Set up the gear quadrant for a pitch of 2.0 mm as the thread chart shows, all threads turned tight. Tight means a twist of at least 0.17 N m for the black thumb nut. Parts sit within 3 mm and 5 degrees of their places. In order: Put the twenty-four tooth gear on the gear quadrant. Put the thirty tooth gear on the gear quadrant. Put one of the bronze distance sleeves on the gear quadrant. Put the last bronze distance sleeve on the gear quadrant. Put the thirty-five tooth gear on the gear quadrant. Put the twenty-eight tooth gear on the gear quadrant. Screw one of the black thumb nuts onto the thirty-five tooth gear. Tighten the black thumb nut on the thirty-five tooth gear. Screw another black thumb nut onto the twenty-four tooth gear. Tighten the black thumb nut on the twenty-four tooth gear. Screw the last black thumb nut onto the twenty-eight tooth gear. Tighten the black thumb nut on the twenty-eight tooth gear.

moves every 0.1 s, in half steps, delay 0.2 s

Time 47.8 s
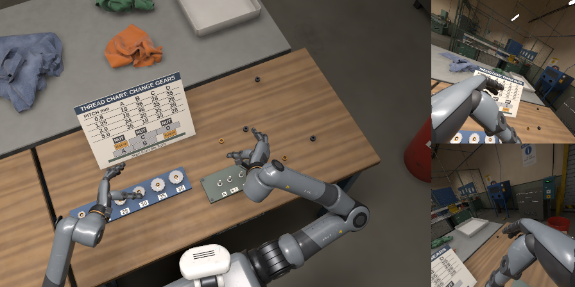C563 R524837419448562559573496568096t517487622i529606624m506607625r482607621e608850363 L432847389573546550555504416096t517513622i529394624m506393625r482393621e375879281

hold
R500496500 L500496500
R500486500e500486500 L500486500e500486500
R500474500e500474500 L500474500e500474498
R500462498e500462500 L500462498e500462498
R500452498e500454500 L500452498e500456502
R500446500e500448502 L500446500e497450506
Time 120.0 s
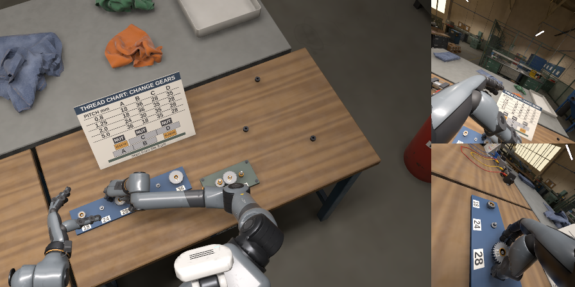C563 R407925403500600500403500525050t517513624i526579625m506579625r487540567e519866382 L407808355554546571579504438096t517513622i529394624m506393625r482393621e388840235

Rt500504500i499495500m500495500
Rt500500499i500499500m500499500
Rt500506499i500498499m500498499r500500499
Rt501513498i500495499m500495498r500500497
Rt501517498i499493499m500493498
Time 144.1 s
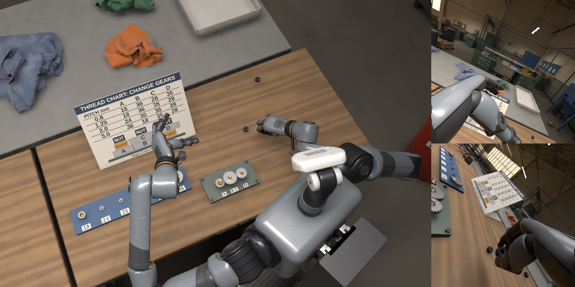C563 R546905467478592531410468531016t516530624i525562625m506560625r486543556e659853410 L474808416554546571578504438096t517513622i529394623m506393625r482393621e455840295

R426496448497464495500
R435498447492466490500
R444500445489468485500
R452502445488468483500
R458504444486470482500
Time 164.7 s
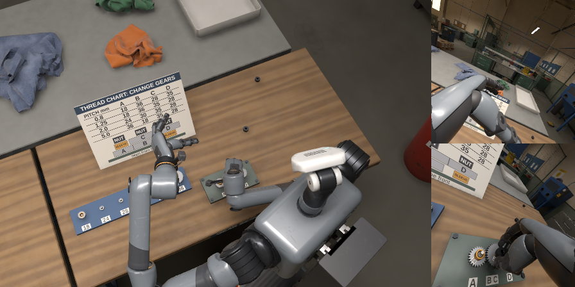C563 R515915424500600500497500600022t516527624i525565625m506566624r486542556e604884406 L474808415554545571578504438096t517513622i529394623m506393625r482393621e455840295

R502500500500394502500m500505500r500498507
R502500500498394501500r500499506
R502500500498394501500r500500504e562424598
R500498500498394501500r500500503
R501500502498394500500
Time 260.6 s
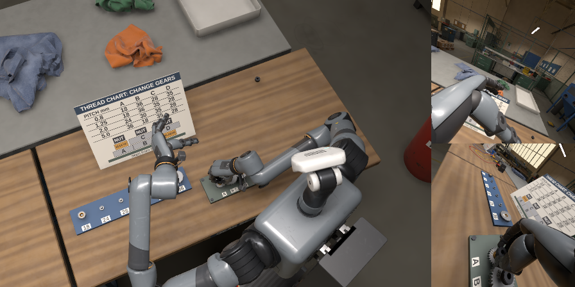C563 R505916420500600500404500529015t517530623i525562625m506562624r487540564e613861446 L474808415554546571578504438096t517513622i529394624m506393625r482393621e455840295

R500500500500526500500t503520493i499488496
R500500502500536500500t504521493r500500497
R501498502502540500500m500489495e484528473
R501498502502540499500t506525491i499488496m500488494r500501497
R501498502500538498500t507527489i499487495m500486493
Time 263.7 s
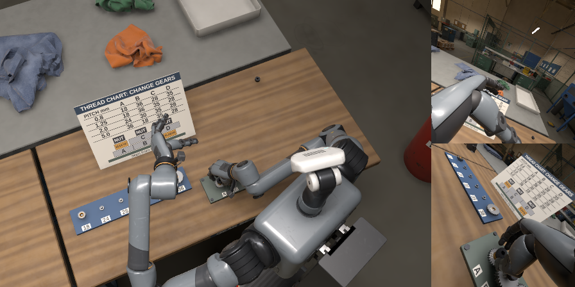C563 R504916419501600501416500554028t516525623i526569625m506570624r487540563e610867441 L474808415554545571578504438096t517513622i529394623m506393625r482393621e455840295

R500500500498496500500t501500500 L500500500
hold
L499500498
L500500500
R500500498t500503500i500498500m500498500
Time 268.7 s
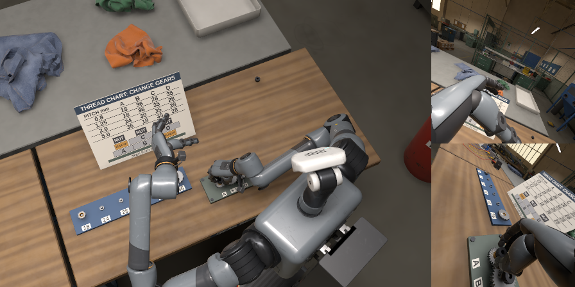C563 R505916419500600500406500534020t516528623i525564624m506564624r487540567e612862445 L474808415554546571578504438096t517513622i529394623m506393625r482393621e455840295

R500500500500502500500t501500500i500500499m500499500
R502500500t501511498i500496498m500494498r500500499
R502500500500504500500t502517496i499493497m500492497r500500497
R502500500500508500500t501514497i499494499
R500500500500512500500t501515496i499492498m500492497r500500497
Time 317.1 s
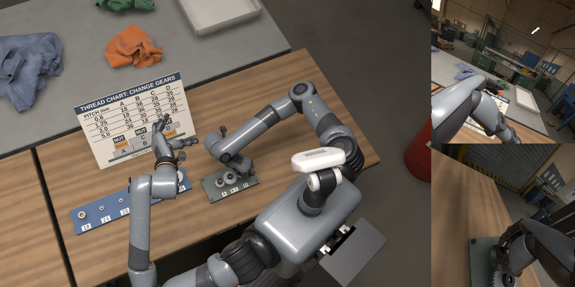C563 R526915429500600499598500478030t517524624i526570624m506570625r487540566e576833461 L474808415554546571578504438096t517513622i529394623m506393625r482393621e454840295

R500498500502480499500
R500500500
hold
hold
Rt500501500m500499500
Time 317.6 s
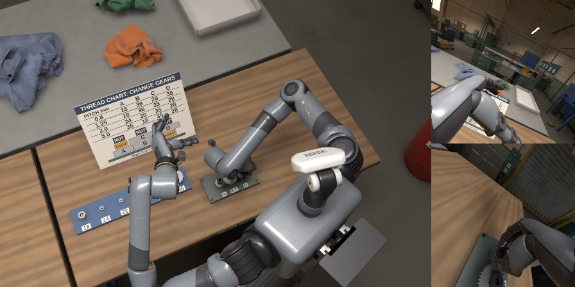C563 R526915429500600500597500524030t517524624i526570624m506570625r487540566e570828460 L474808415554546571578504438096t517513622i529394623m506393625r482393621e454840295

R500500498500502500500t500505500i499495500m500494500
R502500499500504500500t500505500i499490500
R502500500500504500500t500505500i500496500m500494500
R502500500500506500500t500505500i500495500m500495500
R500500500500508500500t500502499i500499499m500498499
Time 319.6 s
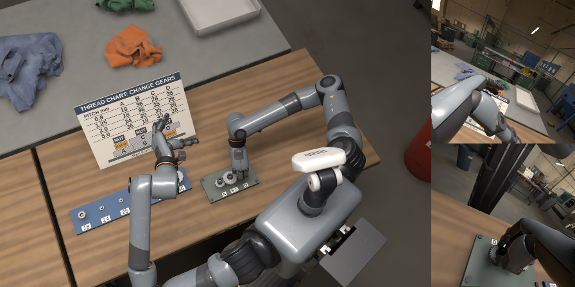C563 R526915429501600500498500400016t517530623i525563625m506563624r487542557e599829465 L474808415554546571578504438096t517513622i529394623m506393625r482393621e454840295

R500502502500594500500
R500502502500584500500e567504480
R498500501502580500500
R498500500501578502500e568548459
R498500500501576502500
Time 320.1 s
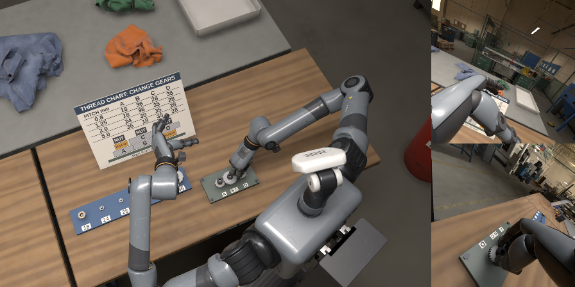C563 R526915429502600500417501444016t517530623i525563625m506562624r486542557e623828460 L474808415554545571578504438096t517513622i529394624m506393625r482393621e455840295

R499502498502584500500
R498502500502596499500
R498500500502604500500
R498500501504606501500
R498500501502608499500
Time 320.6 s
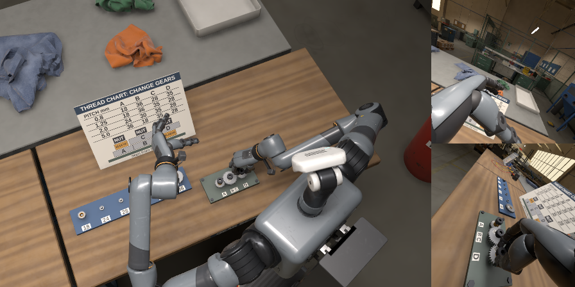C563 R526915429500600499403501524016t517530623i525562625m506562624r486542557e637851442 L474808415554546571578504438096t517513622i529394624m506393625r482393621e454840295

R500500502502608499500e454602406
R500500502502606499500
R500500502503604497500
R500500500503604497500e406566414
R498498500502604499500
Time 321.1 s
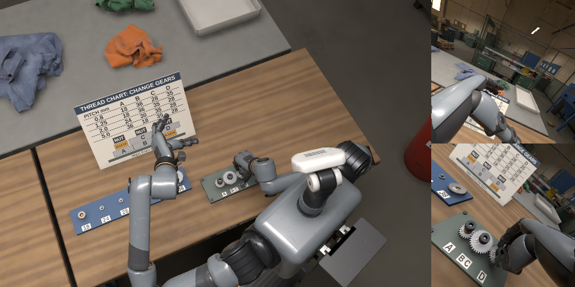C563 R527915429500600499467501594016t517529624i525562625m506561624r486542557e625877416 L474808415554546571578504438096t517513622i529394623m506393625r482393621e454840295

R500498500500574498500e425532430
R500498498500532498500
hold
hold
R500500498500496500500t501508498i500496499m500497499e501500494
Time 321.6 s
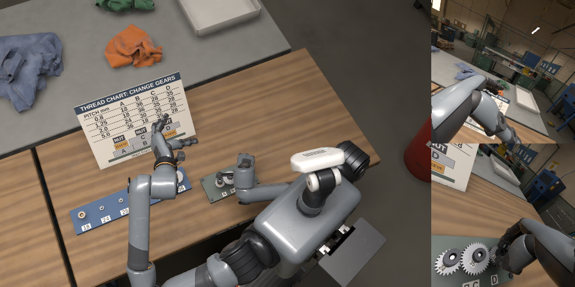C563 R526915429500600500520500598016t517530623i525562625m506562624r486542557e610884402 L474808415554546571578504438096t517513622i529394624m506393625r482393621e454840295

R499500498500494500500t500502500i500499500m500499500e503500486
R499498498500488500500t500499500i500501500m500501500e509500488
R500500498500480500500t500498500i500501500m500501500
R500500500500460500500t500498500i500501500m500502500
R500500500498438500500t500497500i500502500m500502500
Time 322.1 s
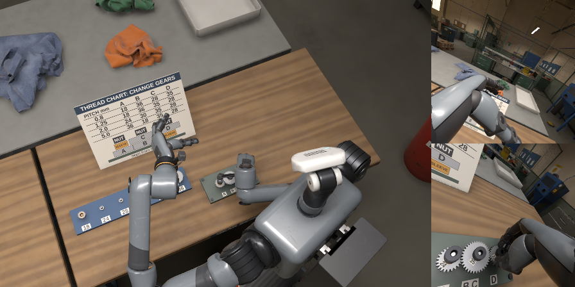C563 R526915429500600500514500599019t517528624i525564625m506563625r486542557e611884400 L474808415554546571578504438096t517513622i529394623m506393625r482393621e455840295

R502500500498416501500t500495500i501506500m500506500r500499502
R502500500498400501500t500497500r500499505
R502500499500394502500t500498500r500498506e584428591
R502500500500394502500r500499506
R502500500498394501500r500499505
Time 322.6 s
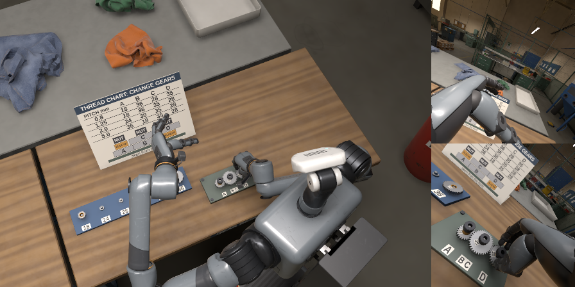C563 R526916429501600500438500578030t517524624i526570625m506570625r487541561e632873419 L474808415554545571578504438096t517513622i529394624m506393625r482393621e455840295

R500498500496392501500e528392612
R500498500496392501500r500500502
R501500504498394501500
R500498506498404501500
R500496506496412501500
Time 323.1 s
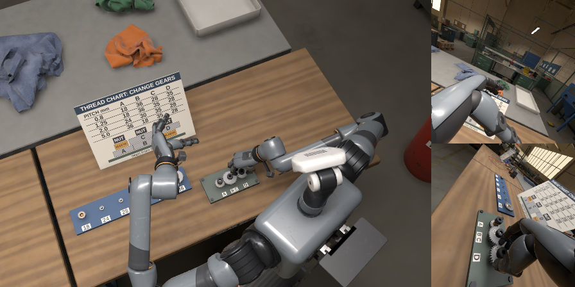C563 R527916429501600501401501489030t517523624i526570625m506570625r487540566e636845447 L474808415554546571578504438096t517513622i529394624m506393625r482393621e454840295

R501498504496416501500
R499498504498416500500
R499500498498412500500
R497498495498404500500m500503501
R497498497496396499500m500504501
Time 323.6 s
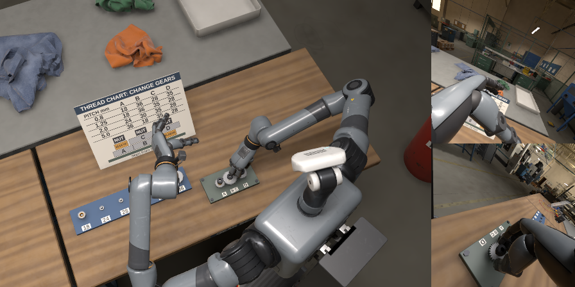C563 R527916430500600501432501426029t517523624i526570625m506567624r487540566e622829460 L474808416554546571578504438096t517513622i529394624m506393625r482393621e454840295

R496496499497390497500m500501500
R496498499499390498500
R496498499500392498500
R498498500500392498500e404506495
R498498500500392500500e407492493
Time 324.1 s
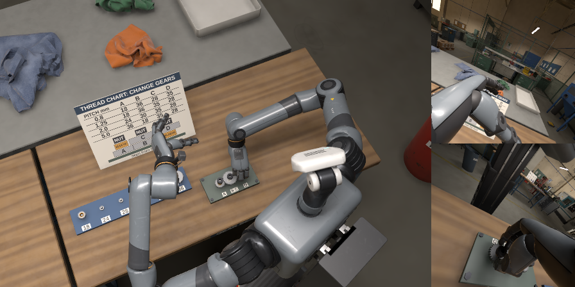C563 R526916430499600500532500405031t517523624i526570625m506570625r487540566e596834464 L474808415554546571578504438096t517513622i529394623m506393625r482393621e454840295

R498498500500392500500
R498498500500392498500e425492485
R499500498500390498500
R500500498500392500500e447484489
R500498498502400500500e454472493
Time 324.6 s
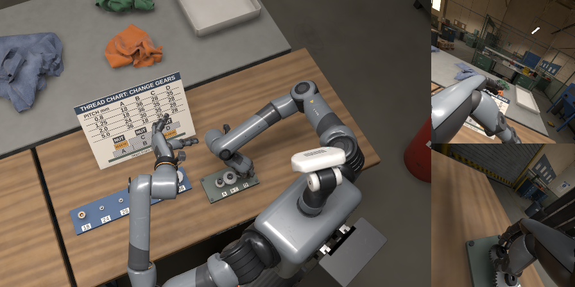C563 R526915429500600499597500476031t517523624i526570625m506570625r487540566e576832461 L474808415554546571578504438096t517513622i529394623m506393625r482393621e455840295

R500498500502436499500
R500498500502476499500
hold
R500500500500500500500
hold
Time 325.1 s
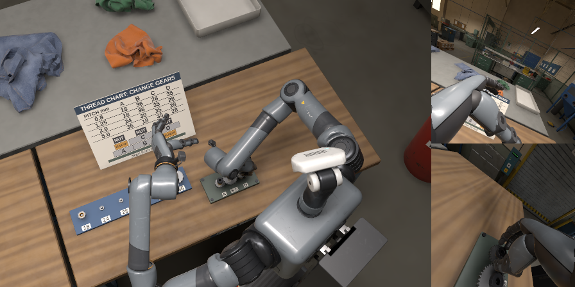C563 R526915429500600500597500524031t517523624i526570625m506570625r487540566e570829460 L474808415554545571578504438096t517513622i529394623m506393625r482393621e455840295

Rt500503500i500495500m500497500
R500500500500502500500t500506500i499493500m500491500
R502500500500504500500i499493500m500495500
R502500500500506500500t500505500i499494500m500494500
R500500500500506500500t500504500m500499500
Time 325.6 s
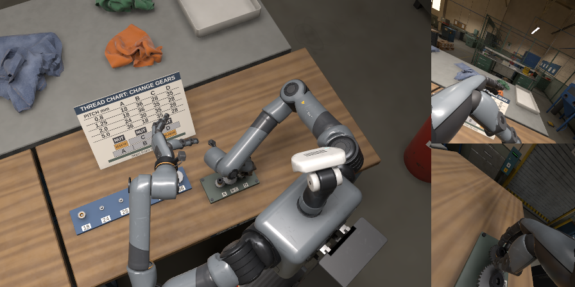C563 R526915429500600500597500523020t517528624i525564625m506565625r487540566e570829460 L474808415554545571578504438096t517513622i529394624m506393625r482393621e455840295

R500500500500506500500t500503499i500497499m500498499
R500500500500510500500t501507498i500495498m500496498r500500498
R500500500500518500500t502512496i499493497m500494497r500500497
R500500500500526500500
R500500500500544500500t502513497i499492498m500493498r500500497
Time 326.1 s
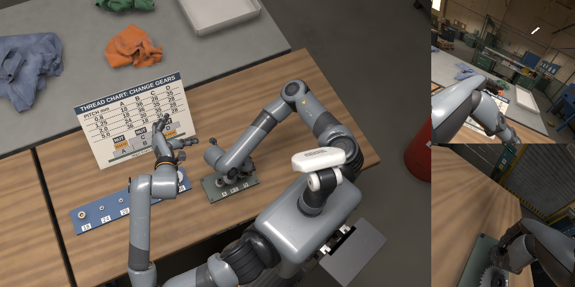C563 R526915429500600500599500516017t516529624i525562625m506563624r487540565e570829460 L474808415554546571578504438096t517513622i529394623m506393625r482393621e455840295

R500498500500564500500r500500497e521502507
R500498500502584500500
R500500500502596500500r500500497
R500500500500604500500
R500500500500604500500t501511497r500501497e569502513
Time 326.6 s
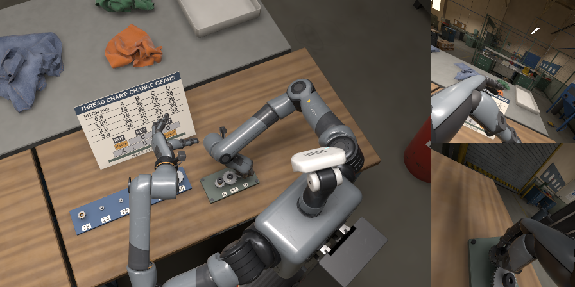C563 R526915429500600501587500452016t517531624i525562625m506563625r487540561e578831462 L474808415554546571578504438096t517513622i529394624m506393625r482393621e454840295

R498500500500604500500
R498500500500606500500e584488511
R498500500500606502500t501510497i499492498m500495498r500501499
R498500500501604502500r500501499
R500500502502604500500t501510497r500501499
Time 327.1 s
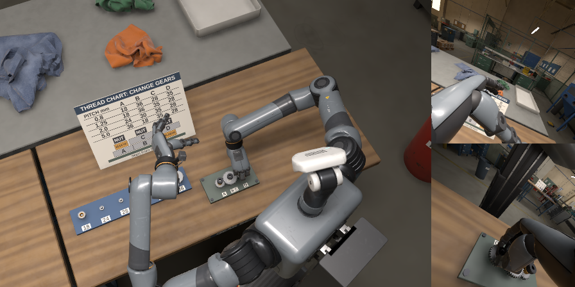C563 R526915429501600500507500400016t517530624i525562625m506562625r487542558e599830465 L474808415554546571578504438096t517513622i529394623m506393625r482393621e455840295

R500502502500602500500r500501499
R500502502502594500500
R500502502502586500500e569500480
R498502501500582502500
R498500501500580502500e570550458
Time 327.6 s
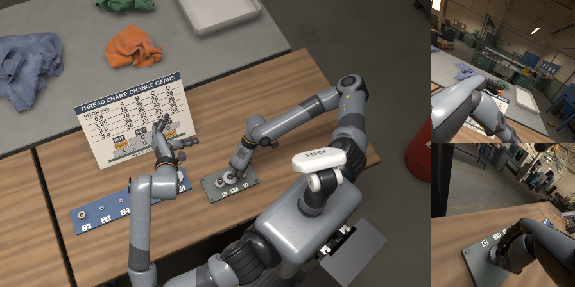C563 R526916429501600500426501432016t517530623i525562625m506562625r486543556e620827462 L474808415554545571578504438096t517513622i529394624m506393625r482393621e455840295

R498500500502580500500
R498502500502588499500
R498502500502598500500t501512497
R498500500504604501500
R500500502504606499500
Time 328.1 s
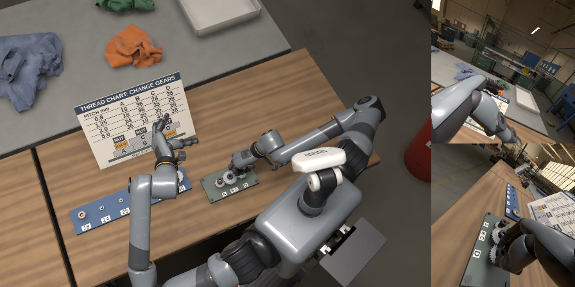C563 R526916429501600499400501507016t516529623i525561625m506562624r486543556e636846446 L474808415554546571578504438096t517513622i529394623m506393625r482393621e454840295

R500500502502606499500
R500500502502606499500e452598403
R500500502502606499500
R500500502502606499500t505512497i500495498e417576411
R500500500503604497500
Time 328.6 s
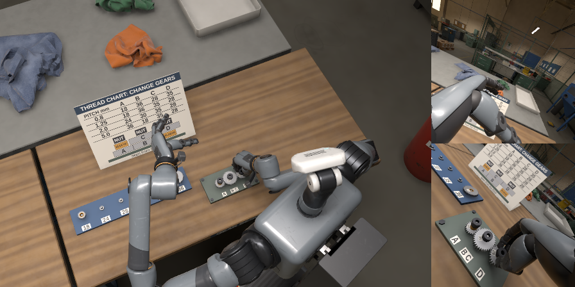C563 R526916429500600499451501587016t513529623i525561625m506562625r486543556e629874420 L474808415554545571578504438096t517513622i529394624m506393625r482393621e455840295

R500500500503602497500
R500498498502570499500
R502500499500528498500t505513496i500494498e471510468
Rm500493497
hold
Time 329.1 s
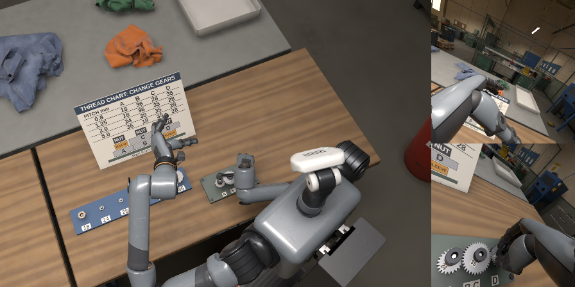C563 R526916429500600500519500598016t516530623i525561625m506564625r486543556e611884403 L473808415554545571578504438096t517513622i529394623m506393625r482393621e455840295

Rt503511497m500494497
R500500498t500505499i500497499m500498499
R500500498500496500500t499500500i500499500m500501501e502500490
R500500498500488500500t499499500i500501500m500502501e509500488
R500500498500482500500t500498500i500502500m500503500
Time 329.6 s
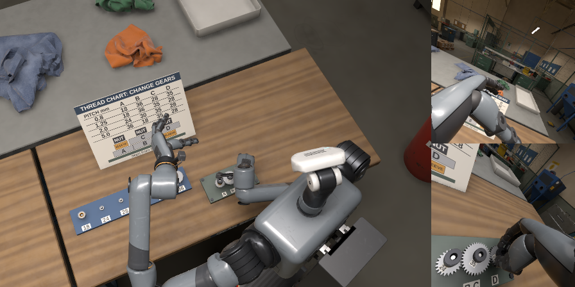C563 R526916429500600500519500598017t516529623i525562625m506563625r486543556e610884400 L474808415554546571578504438096t517513622i529394623m506393625r482393621e455840295

R500502498500464500500t500498500i500502500m500503500
R502504500498442500500t500496500i500504500m500505500
R502504500498426500500i501506499r500499505
R502502500500418502500t501498500i500505499
R502500499500414502500i500502500m500500499r500499505
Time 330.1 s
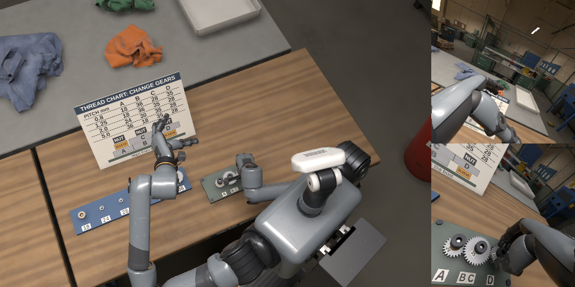C563 R526916429501600500478500598026t516525623i525567625m506569625r486543557e621881407 L474808415554545571578504438096t517513622i529394623m506393625r482393621e455840295

R500500498498412501500r500499505
R500498500498412501500r500499505e555430584
R500498502498414501500r500499504
R500498500498442501500
R500498500500476502500
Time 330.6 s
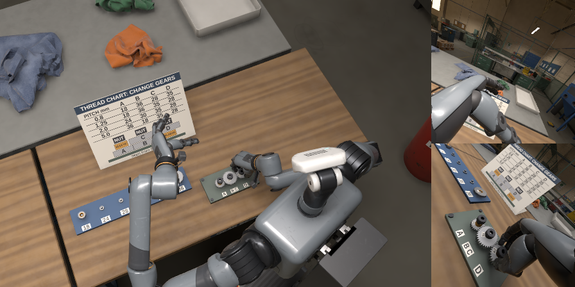C563 R527916429501600500419501559028t517525623i526569625m506569624r487541565e635869423 L474808415554545571578504438096t517513622i529394623m506393625r482393621e455840295

hold
hold
hold
Rt500501500i500498500m500499500
Rt500504500i499494500m500496500
